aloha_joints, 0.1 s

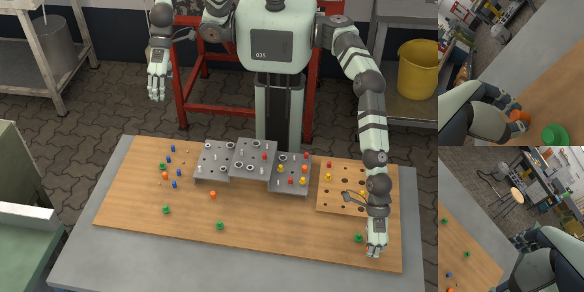R joints 169 -15 -32 103 -39 -31 9, 503 -251 1253, 0 0 -100, 100 0 0, 81, tips 13 -10 103, 18 89 104, 3 90 105, -11 90 102. L joints 96 24 20 43 12 -16 -26, 697 379 884, 0 -1 -100, -98 -18 0, 12, tips 13 -28 105, 20 -53 105, 6 -51 105, -8 -35 51. Torso joints 772. Base. Camera 1514 213 2103, -67 -21 -71, -23 97 -7
[1.679, 0.417, 0.356, 0.743, 0.203, -0.284, -0.452, 0.14, 0.013, -0.028, 0.105, 0.020, -0.053, 0.105, 0.006, -0.051, 0.105, -0.008, -0.035, 0.051, 2.955, -0.262, -0.556, 1.796, -0.678, -0.538, 0.162, 1.00, 0.013, -0.010, 0.103, 0.018, 0.089, 0.104, 0.003, 0.090, 0.105, -0.011, 0.090, 0.102, 0.772, 0.000, 0.000, 0.000]

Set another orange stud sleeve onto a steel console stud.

[1.792, 0.431, 0.340, 0.870, 0.242, -0.257, -0.454, 0.00, 0.014, -0.033, 0.103, 0.020, -0.051, 0.105, 0.005, -0.047, 0.104, -0.008, -0.035, 0.051, 2.957, -0.262, -0.557, 1.798, -0.678, -0.538, 0.161, 1.00, 0.013, -0.010, 0.103, 0.018, 0.089, 0.104, 0.003, 0.090, 0.105, -0.011, 0.090, 0.102, 0.772, 0.000, 0.000, 0.000]
